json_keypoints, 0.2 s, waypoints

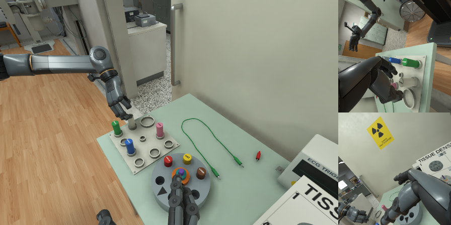R 491 -120 280, 11 95 -29, 99 -9 11, 96, tips 17 -13 122, 29 106 123, 6 107 125, -18 107 121. L 541 309 100, 46 -15 -87, 34 94 1, 47, tips 17 -15 123, 26 -78 125, 6 -79 125, -13 -40 67. Base. Camera 489 -230 554, 29 68 -67, 91 -41 -2
{"right": {"points": [477.7, -234.6, 314.8, 434.0, -115.4, 274.2, 548.9, -125.5, 286.6], "thumb": [16.8, -12.7, 121.9], "index": [29.1, 106.0, 123.5], "middle": [5.6, 107.0, 124.6], "ring": [-18.0, 106.8, 121.1]}, "left": {"points": [486.2, 327.3, 204.8, 552.8, 340.8, 100.3, 530.2, 277.3, 99.4], "thumb": [16.6, -14.5, 123.3], "index": [26.4, -78.2, 124.6], "middle": [5.6, -78.5, 124.7], "ring": [-13.1, -40.0, 66.5]}, "base": [0.0, 0.0, 0.000]}

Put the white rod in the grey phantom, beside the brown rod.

{"right": {"points": [477.6, -234.8, 314.9, 433.8, -115.6, 274.3, 548.7, -125.6, 286.7]}, "left": {"points": [485.9, 326.4, 194.7, 550.8, 335.3, 90.1, 531.5, 281.1, 89.3], "thumb": [16.6, -19.5, 123.3], "index": [26.4, -73.2, 124.6], "middle": [5.6, -73.6, 124.7], "ring": [-13.1, -40.0, 66.6]}}
